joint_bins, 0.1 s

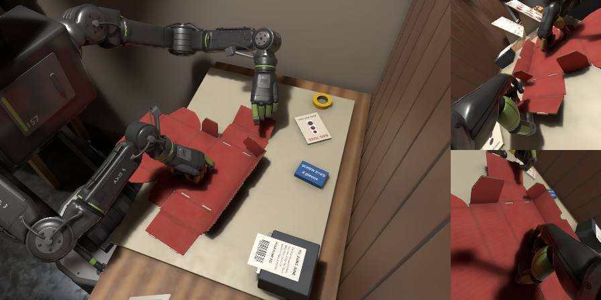R joints 59 3 -79 99 32 -82 54, 406 138 10, -3 -2 -100, 83 56 -4, 27, tips 16 17 107, 16 76 106, 6 44 74, -10 40 66, -21 39 59. L joints 26 51 -2 81 93 -87 -62, 475 377 54, 9 -18 -98, -45 87 -20, 28, tips 15 -17 106, 16 -77 108, 6 -44 74, -9 -40 66, -21 -39 60. Torso joints 356. Base. Camera 809 -257 895, -34 47 -81, 84 54 -3

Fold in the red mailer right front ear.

128 128 128 128 128 128 128 95 128 128 128 128 128 128 128 128 128 128 128 128 128 128 128 129 128 128 131 128 128 131 66 128 128 128 128 128 128 128 128 128 128 128 128 128 128 128 128 128 128 128
